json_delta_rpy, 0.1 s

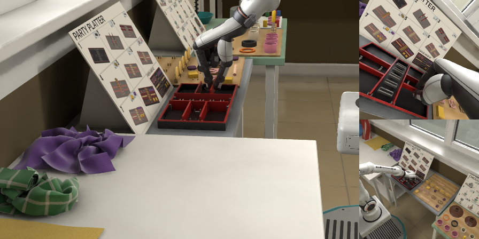R 537 49 777, 4 -1 -100, 100 -3 4, 0, tips 22 53 177, 24 72 178, 9 64 89, -14 61 79, -31 60 72. Base. Camera 169 1582 1266, 27 -89 -35, -96 -28 -4

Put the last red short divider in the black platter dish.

{"arm": {"position": {"x": 0.1, "y": 0.0, "z": -2.9}}}
